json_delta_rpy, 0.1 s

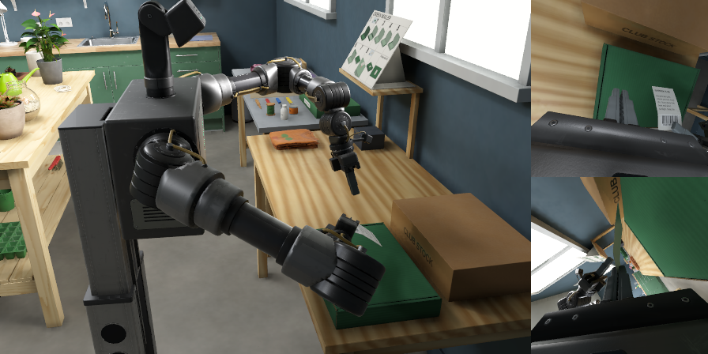R 501 16 987, 43 88 -19, -37 -3 -93, 0. L 561 190 1010, 27 -20 -94, 2 -98 22, 3. Base. Camera 194 -1120 1658, 7 91 -41, 100 -9 -2

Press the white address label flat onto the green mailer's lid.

{"right": {"position": {"x": 3.9, "y": -2.2, "z": -6.4}, "rotation": {"roll": -0.3, "pitch": 0.6, "yaw": -0.2}}, "left": {"position": {"x": 2.5, "y": -7.1, "z": -4.0}, "rotation": {"roll": -0.3, "pitch": 0.9, "yaw": -0.3}, "grip": 0.06}}
